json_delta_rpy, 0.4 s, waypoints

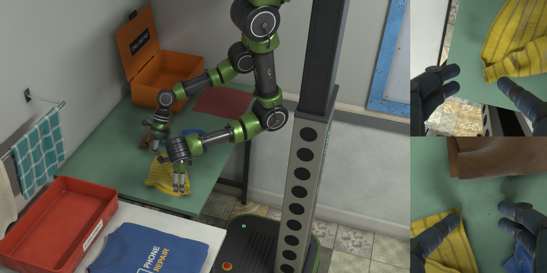R 484 74 22, 6 -17 -98, -4 -99 17, 44, tips 0 -31 146, 12 31 146, -12 31 146. L 296 311 79, 3 -2 -100, 22 -98 3, 44, tips 0 31 145, 12 -30 147, -12 -30 147. Base. Camera -278 1647 1401, 27 -75 -60, -94 -34 1

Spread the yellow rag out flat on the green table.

{"right": {"position": {"x": -0.6, "y": -0.8, "z": -2.7}, "rotation": {"roll": -0.4, "pitch": 0.1, "yaw": 0.0}, "grip": 0.37, "thumb": {"thumb_x": 0.0, "thumb_y": -3.9, "thumb_z": 0.0}, "index": {"index_x": 0.0, "index_y": -0.4, "index_z": 0.2}, "middle": {"middle_x": 0.0, "middle_y": 0.5, "middle_z": 0.2}}, "left": {"position": {"x": 98.7, "y": 6.8, "z": -2.4}, "rotation": {"roll": 12.3, "pitch": -4.1, "yaw": -25.4}, "thumb": {"thumb_x": 0.0, "thumb_y": 0.2, "thumb_z": 0.0}, "middle": {"middle_x": 0.0, "middle_y": -0.2, "middle_z": 0.0}}, "base": {"forward": 0.1, "left": 0.0, "turn_left": 0.0}}
